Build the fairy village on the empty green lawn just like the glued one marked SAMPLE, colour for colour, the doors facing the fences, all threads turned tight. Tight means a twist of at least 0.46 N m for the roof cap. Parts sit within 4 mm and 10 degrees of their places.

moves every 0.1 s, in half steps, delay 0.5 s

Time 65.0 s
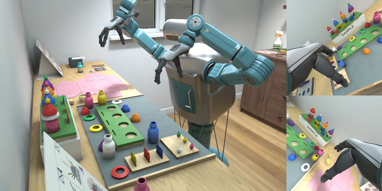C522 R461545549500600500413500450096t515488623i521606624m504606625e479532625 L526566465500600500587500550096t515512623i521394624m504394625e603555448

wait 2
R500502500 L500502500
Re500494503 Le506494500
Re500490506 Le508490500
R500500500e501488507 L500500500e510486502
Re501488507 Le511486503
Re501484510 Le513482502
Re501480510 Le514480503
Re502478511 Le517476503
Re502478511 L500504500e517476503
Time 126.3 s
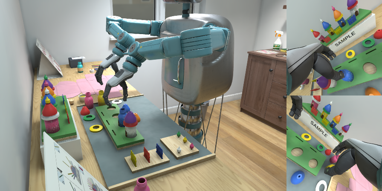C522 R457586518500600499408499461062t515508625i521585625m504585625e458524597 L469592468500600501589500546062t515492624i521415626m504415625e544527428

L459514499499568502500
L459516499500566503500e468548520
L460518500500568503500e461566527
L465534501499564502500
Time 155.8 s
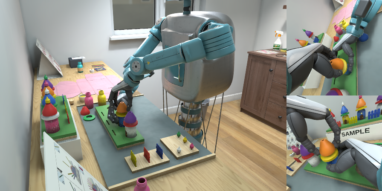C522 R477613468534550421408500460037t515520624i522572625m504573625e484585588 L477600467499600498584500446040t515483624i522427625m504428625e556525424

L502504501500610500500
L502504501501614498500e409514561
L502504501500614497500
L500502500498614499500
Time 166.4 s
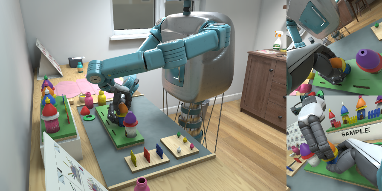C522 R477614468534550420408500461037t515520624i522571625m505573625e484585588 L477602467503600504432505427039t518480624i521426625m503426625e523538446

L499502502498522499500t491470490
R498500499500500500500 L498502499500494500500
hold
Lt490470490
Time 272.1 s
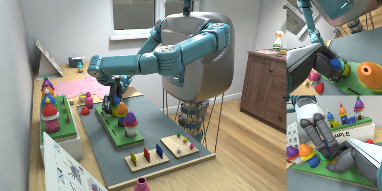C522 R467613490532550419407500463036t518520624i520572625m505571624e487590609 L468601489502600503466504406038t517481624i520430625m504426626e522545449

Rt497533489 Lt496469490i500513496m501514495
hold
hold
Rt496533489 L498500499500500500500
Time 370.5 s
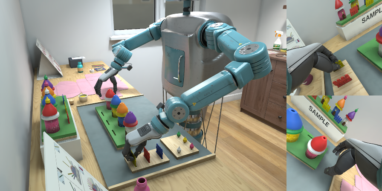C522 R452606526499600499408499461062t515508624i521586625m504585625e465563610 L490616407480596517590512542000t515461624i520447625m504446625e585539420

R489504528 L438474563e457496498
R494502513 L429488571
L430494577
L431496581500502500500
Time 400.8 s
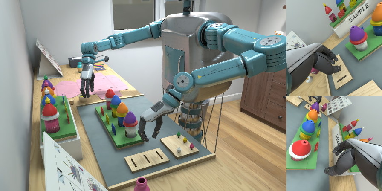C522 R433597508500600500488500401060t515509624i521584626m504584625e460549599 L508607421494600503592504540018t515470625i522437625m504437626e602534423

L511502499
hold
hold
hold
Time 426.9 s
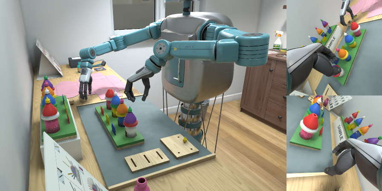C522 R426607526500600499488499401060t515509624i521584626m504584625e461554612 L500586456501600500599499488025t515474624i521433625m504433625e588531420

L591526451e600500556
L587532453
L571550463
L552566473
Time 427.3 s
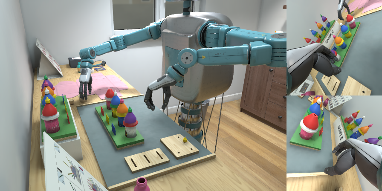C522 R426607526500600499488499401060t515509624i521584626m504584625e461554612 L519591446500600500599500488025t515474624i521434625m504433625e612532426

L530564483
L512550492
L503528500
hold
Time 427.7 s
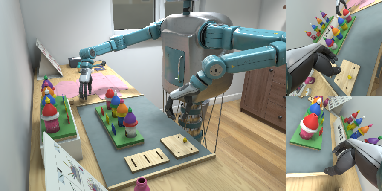C522 R426607526500600499488499401060t515509624i521584626m504584625e461554612 L537598437500600500599500488025t515474624i521434625m504433625e629531437

hold
hold
hold
L498522499
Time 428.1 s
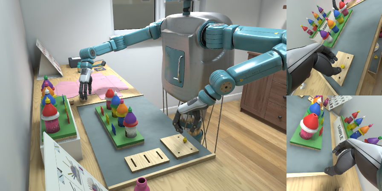C522 R426607526500600499488499401060t515509624i521584626m504584625e461554612 L540609435500600500599500488025t515474624i521434625m504433625e628530437

L498546499499500502500e483508486
L500552497e479512485
L500542500e482510487
L500524500
L500508500
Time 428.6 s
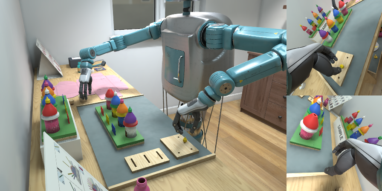C522 R426607526500600499488499401060t515509624i521584626m504584625e461554612 L540610435500600500599500488025t515474624i521434625m504433625e628530436

hold
hold
hold
Lt500495500i500505500m500505500
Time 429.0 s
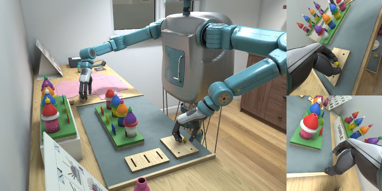C522 R426607526500600499488499401060t515509624i521584626m504584625e461554612 L540619435500600500599500488025t515474624i521434625m504433625e624532433

hold
Li500506500m500505500
Lt500496500i500506500m500505500
Lt500496500i500506500m500505500
Lt500496500i500501500m500505500
Lt500501500m500505500
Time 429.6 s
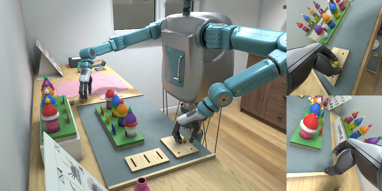C522 R426607526500600499488499401060t515509624i521584626m504584625e461554612 L540619435500600500599500488020t515471624i521436626m504436625e624532433

Li500500499m500505500
Lt500496499i500505499m500501499
Lt501491498i500508498m500501498
Lt501489497i500509497m500502498
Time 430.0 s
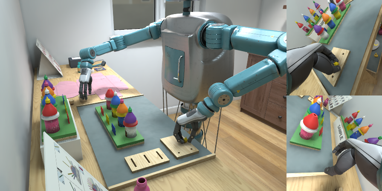C522 R426607526500600499488499401060t515509624i521584626m504584625e461554612 L540619435500600500599500488011t515467624i521441626m504442625e624532433

hold
L500484500
L499456502t501492498
L483440517
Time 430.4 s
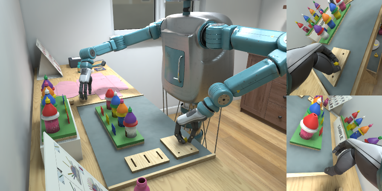C522 R426607526500600499488499401060t515509624i521584626m504584625e461554612 L540619435500600500599500488009t515467624i521441626m504445626e624532433

L457442542
L433452561
L422460570
L421464575t502490497i499508497
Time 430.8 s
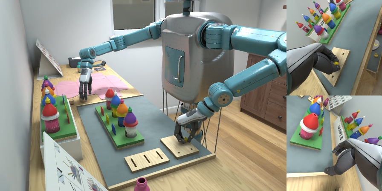C522 R426607525500600499488499401060t515509624i521584626m504584625e461554612 L540617435500600500599500488007t515465624i522442625m504445625e626532435

L421466575t502488496i499509497m500503499
L420468576t502487496i499510497
L420468576
L421466575e366484475
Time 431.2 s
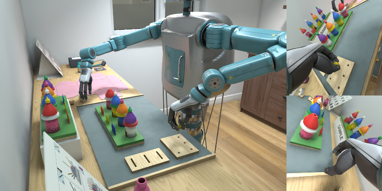C522 R426607526500600499488499401060t515509624i521584626m504584625e461554612 L531606444500600499599500488007t515466624i522442625m504445625e619533430

L421466575i498511496
L421466575
L422468576t502490497i499510496m500502499
L421468575t502492498i499508497m500501499
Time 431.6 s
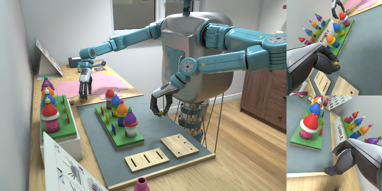C522 R426607526500600499488499401060t515509624i521584626m504584625e461554612 L514599459500600499599500488006t515465624i522442626m504445625e596533421

L421468575
L421466575e386476545
L421466575e395470553
L421466575
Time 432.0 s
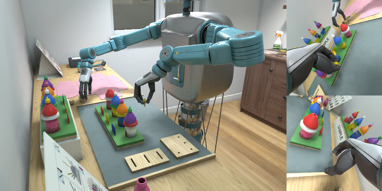C522 R426607526500600499488499401060t515509624i521584626m504584625e461554612 L497592475500600499599500488006t515465624i521442626m504445625e568529420

L422468576
L425478573t502490497i500509497
L429496565t502488496i500510496
L449518548t502487496i500511496m501502500
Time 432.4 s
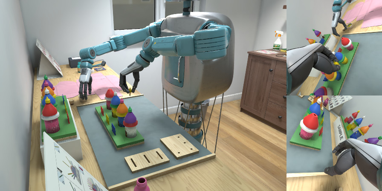C522 R426607526500600499488499401060t515509624i521584626m504584625e461554612 L481585490500600499599500488007t515466624i521442626m504445624e543524429

L474538525i499511496e474520525
L492538506e489516509
L498520499t501492498i499509497m500501500
Li499509497m500501499
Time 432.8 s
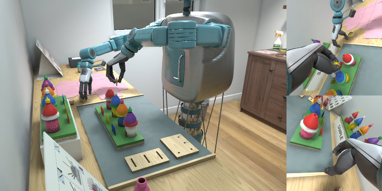C522 R426607526500600499488499401060t515509624i521584626m504584625e462554612 L465580506500600499599500488007t515465624i521442626m504445625e526522443

hold
L500502500
hold
hold
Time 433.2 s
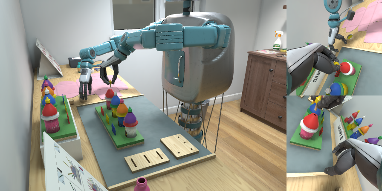C522 R426607525500600499488499401060t515509624i521584626m504584625e461554612 L459586511500600499599500488006t515465624i522442626m504445625e522525447

L499502502498500499500
L496506502496500499500
L494508500493500499500
L496506502
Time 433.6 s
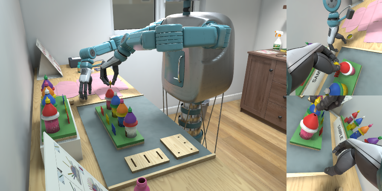C522 R426607526500600499488499401060t515509624i521584626m504584625e461554612 L459586511500600499599500488007t515466624i522442626m504445625e522525447

L499504502
L500506500
L500506500
L500508500t502491497
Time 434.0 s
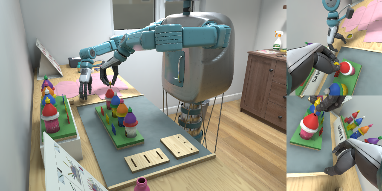C522 R426607526500600499488499401060t515509624i521584626m504584625e461554612 L459587511500600497599499488007t515466624i522442626m504445625e521525448

L500510500
L500512500
L500510500
L500510500
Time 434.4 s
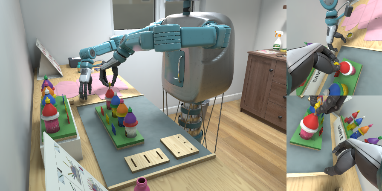C522 R426607526500600499488499401060t515509624i521584626m504584625e461554612 L459588511500600496599499488007t515466624i522442626m504445625e521526448

L500510500
hold
hold
Lt502492498i499508497
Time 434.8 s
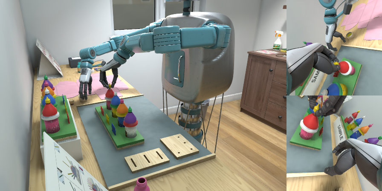C522 R426607526500600499488499401060t515509624i521584626m504584625e461554612 L459590511500600496599499488007t515465624i522442626m504445625e521527448

L502500501t501497499i500503499m500501500
Lt500501500i500499500m500499500
L500500500t500501500i500499500
Lt500502500i500498500m500498500
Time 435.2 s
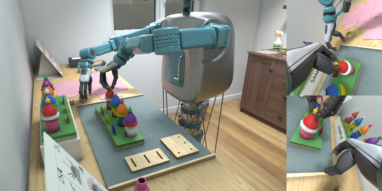C522 R426607526500600499488499401060t515509624i521584626m504584625e461554612 L458591511500600496599499488007t515465624i522442626m504445625e521528449

Lt500502500i500498500m500497500
L500496500t500504500i500495500m500494500
L500488500t500506500i500493499m500490500
L500468500t500504500m500492500
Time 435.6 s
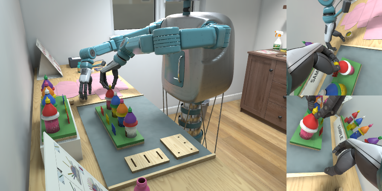C522 R426607526500600499488499401060t515509624i521584626m504584625e461554612 L459591511500600496599499488009t515467624i522441626m504444625e521528449

L500448500i499497500
L500430500e506456500
L500424500e506450502
L500432500
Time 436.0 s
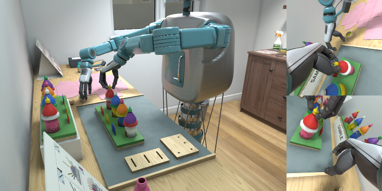C522 R426607526500600499488499401060t515509624i521584626m504584625e461554612 L459590511500600496599499488019t515471624i522436626m504438625e521527448

L500450500
L498472499
hold
hold
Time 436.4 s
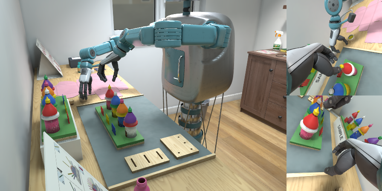C522 R426607526500600499488499401060t515509624i521584626m504584625e461554612 L459577511500600496599499488025t515473624i521433626m504433625e522519448

hold
hold
hold
hold
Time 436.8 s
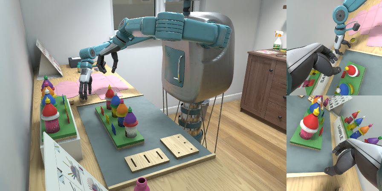C522 R426607526500600499488499401060t515509624i521584626m504584625e461554612 L459570511500600496599499488025t515473624i521433626m504433625e523516448

hold
hold
hold
hold
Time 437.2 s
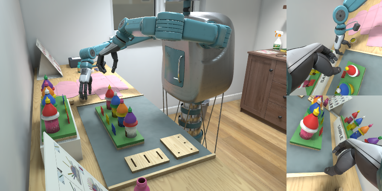C522 R426607526500600499488499401060t515509624i521584626m504584625e461554612 L459570511500600496599499488025t515473624i521433626m504433625e523516448

hold
hold
hold
hold
